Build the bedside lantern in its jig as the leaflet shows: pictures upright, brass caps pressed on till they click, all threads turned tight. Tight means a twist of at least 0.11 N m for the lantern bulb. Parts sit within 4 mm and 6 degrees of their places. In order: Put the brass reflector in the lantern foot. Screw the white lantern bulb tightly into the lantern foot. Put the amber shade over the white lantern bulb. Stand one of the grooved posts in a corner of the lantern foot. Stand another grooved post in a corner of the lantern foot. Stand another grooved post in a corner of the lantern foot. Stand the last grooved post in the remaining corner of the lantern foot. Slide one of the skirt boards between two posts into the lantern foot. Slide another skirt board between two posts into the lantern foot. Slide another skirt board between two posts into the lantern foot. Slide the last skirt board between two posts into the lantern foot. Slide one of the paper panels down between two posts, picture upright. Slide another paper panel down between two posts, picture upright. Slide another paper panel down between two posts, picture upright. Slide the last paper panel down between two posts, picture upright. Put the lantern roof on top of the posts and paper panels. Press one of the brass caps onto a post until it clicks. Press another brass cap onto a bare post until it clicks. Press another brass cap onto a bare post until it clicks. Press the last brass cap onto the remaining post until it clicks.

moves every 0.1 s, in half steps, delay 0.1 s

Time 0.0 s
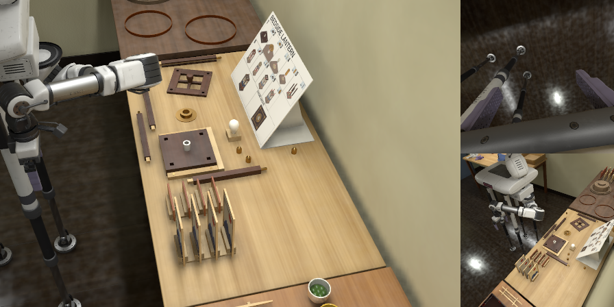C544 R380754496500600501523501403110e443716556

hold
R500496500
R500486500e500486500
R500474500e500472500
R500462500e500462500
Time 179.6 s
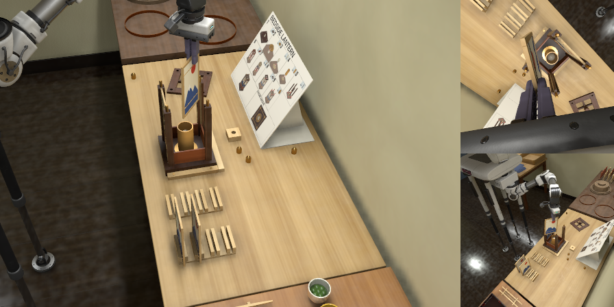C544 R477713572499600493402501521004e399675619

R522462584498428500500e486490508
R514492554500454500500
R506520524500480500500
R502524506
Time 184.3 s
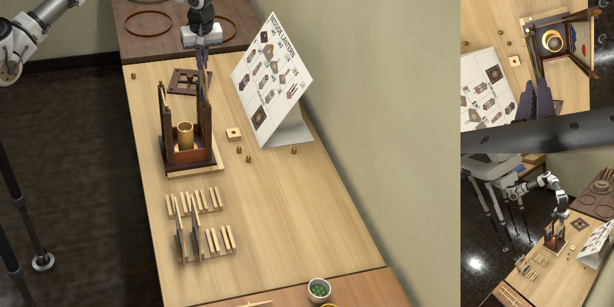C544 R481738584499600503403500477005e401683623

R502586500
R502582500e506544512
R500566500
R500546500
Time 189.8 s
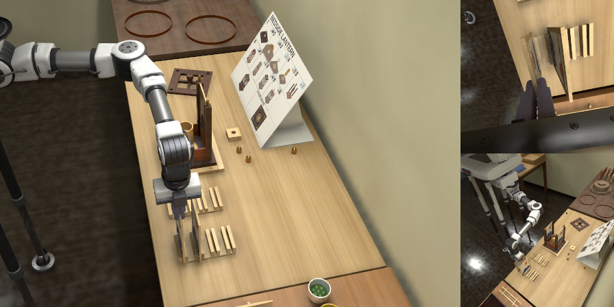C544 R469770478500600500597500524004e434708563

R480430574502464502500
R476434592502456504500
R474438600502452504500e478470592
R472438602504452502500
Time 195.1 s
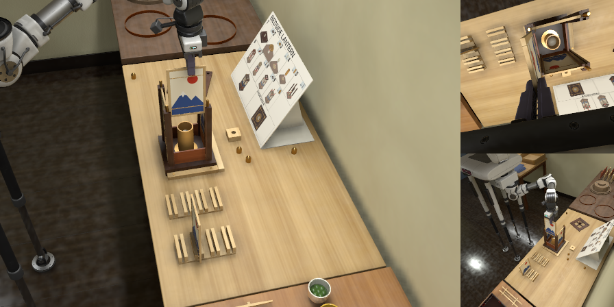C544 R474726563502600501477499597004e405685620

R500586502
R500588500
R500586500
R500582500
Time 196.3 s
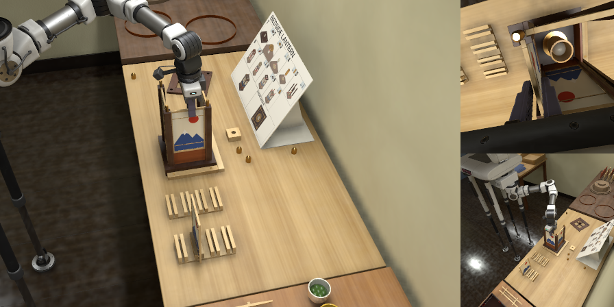C544 R474760563502600501477499597020e406699624

hold
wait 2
R502472500
R502444494498504500500
R504440464498522500500
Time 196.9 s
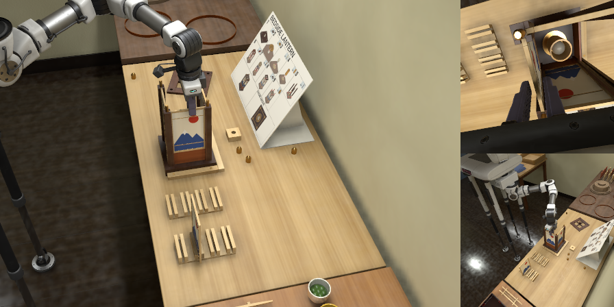C544 R474754563502600500478500598020e406697623

R506454428500540500506
R508472400500552500500
R508486386500560500500
R508498382500562500500e558512424
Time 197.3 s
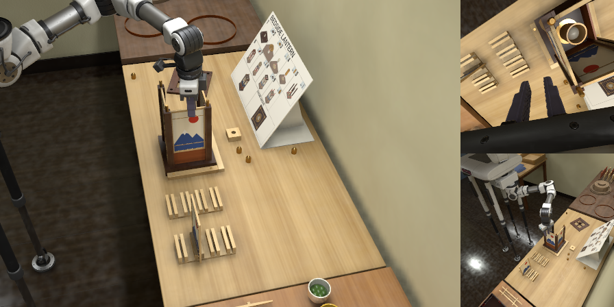C544 R476747543501600499514500599026e415694612

R508504380500562500500e556516418
R510512382500562500500e552516412
R510518382500564500500
R508526384500564500500
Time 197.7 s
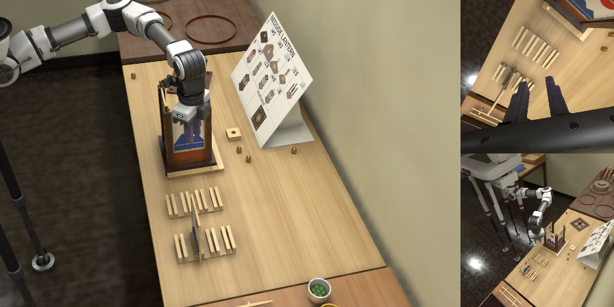C544 R478749518500600499558500581026e427698593

R508530384500562498500
R510530386500562498500
R510532388500562500500
R508534396500556500500
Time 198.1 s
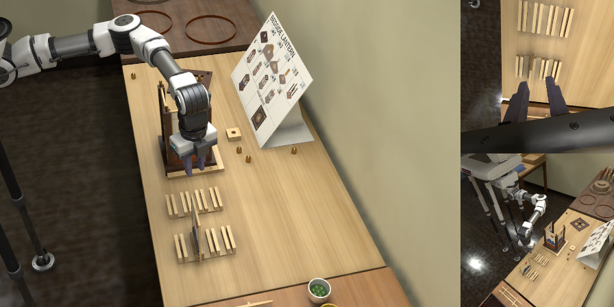C544 R480756493499600500589501546026e433702570

R506538410500548498500
R506542444498530498500
R504540476498514498500
R502526496
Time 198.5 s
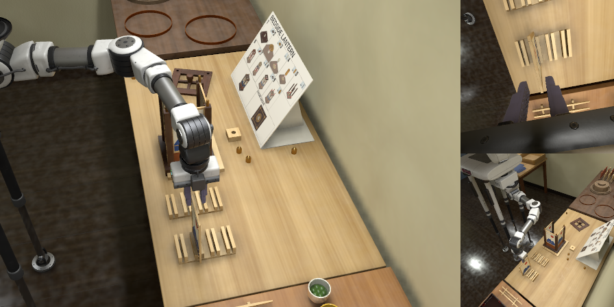C544 R481764480500600500597500523026e434707558

hold
hold
hold
hold
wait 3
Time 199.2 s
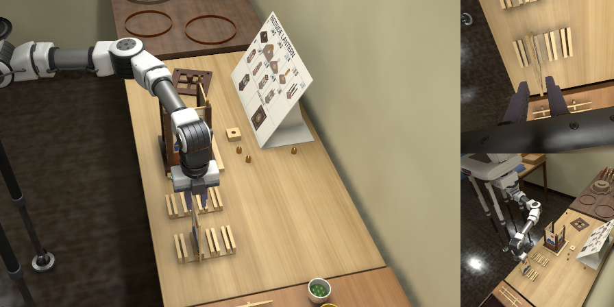C544 R481766480500600499597500522026e434708558

R500524500
R500548500502498502500
R500556500
R500550500500500500474
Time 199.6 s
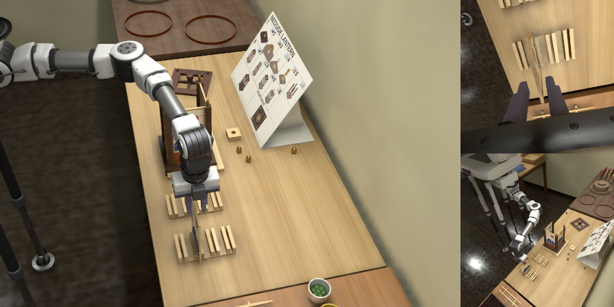C544 R481774480499600500597501523026e434711557

R500530500
hold
hold
hold
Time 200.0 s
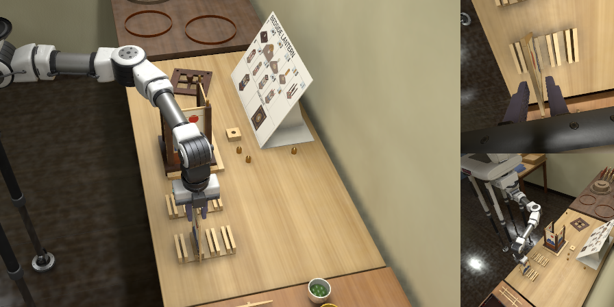C544 R480778480500600500597500523013e434713557

hold
hold
hold
R500496500
R500472500
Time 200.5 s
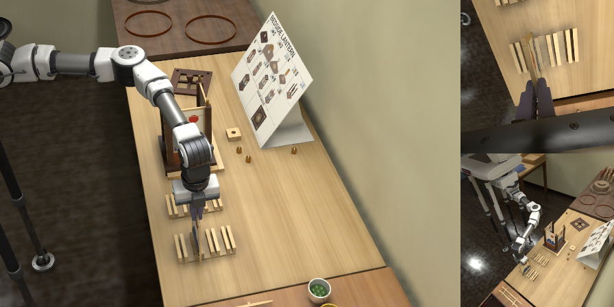C544 R481777480500600500597500523004e434713557

R498444504500502500500
R496424522500510500500
R492416542502518500500
R486412562502528500500
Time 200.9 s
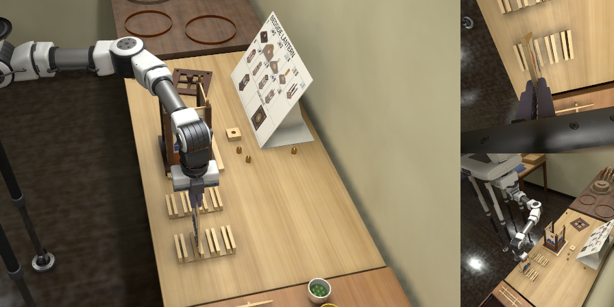C544 R480762484500600500599500516004e434705562

R482412576502536500500
R482412584502540500500
R482414586504540500500
R482414584504540500500e478466566
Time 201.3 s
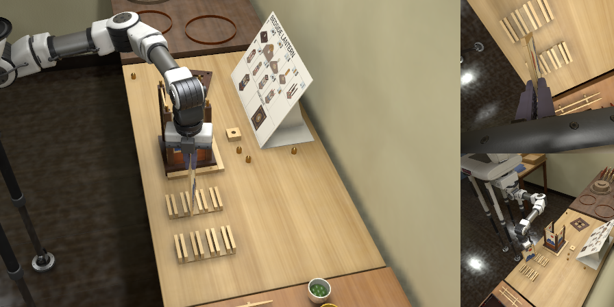C544 R476743501501600501599499488004e430696578

R482412584504540502500
R482412584504538502500
R482412584504538500500
R484412584504540498500
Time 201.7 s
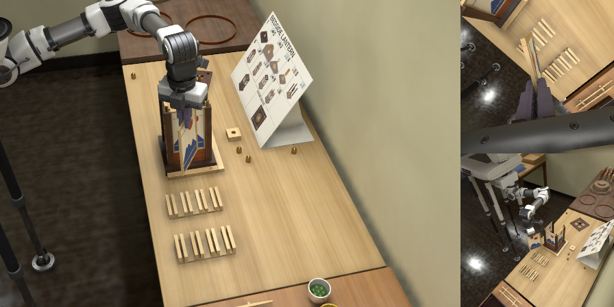C544 R472724519501600503592500460004e424688592

R482414584502540500500e458452554
R482420590502540500500e450448556
R480428596504542498500e450464558
R478446604504542498500e452488564
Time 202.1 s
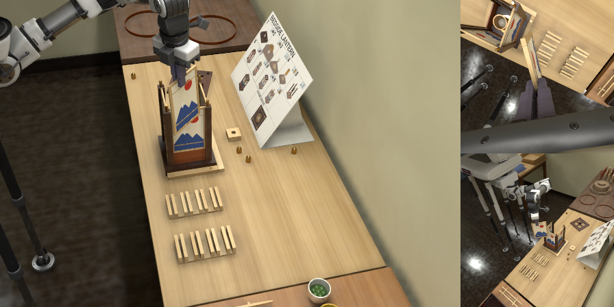C544 R468706539504600504575500434004e414679604

R478464610502540500500e448496570
R478482616502540500500e432490574
R476494620504540498500e430500574
R476502618502540498500e422500572
